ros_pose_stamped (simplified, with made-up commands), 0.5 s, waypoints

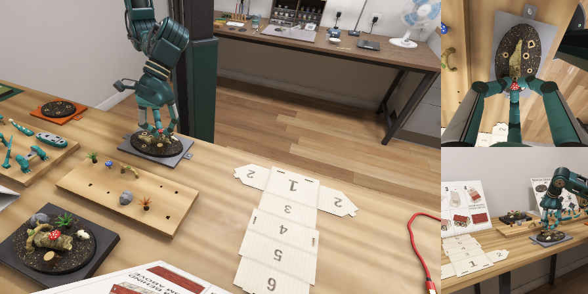R 159 361 71, 0 1 -100, -94 -33 0, 13, tips 0 -14 153, 13 7 152, -14 8 153. Base. Camera 307 887 477, -42 -62 -66, -85 52 5
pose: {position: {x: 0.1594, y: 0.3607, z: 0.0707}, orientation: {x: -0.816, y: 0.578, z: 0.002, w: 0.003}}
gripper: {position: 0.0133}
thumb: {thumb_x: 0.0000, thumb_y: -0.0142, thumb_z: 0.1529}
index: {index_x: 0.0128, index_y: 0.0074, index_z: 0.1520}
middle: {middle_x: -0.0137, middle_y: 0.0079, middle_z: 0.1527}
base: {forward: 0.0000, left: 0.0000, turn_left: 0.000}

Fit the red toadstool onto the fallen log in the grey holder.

pose: {position: {x: 0.1593, y: 0.3614, z: 0.0634}, orientation: {x: -0.812, y: 0.584, z: 0.001, w: 0.002}}
gripper: {position: 0.0000}
thumb: {thumb_x: 0.0000, thumb_y: -0.0100, thumb_z: 0.1505}
index: {index_x: 0.0084, index_y: 0.0047, index_z: 0.1502}
middle: {middle_x: -0.0069, middle_y: 0.0030, middle_z: 0.1488}
base: {forward: 0.0000, left: 0.0000, turn_left: 0.001}
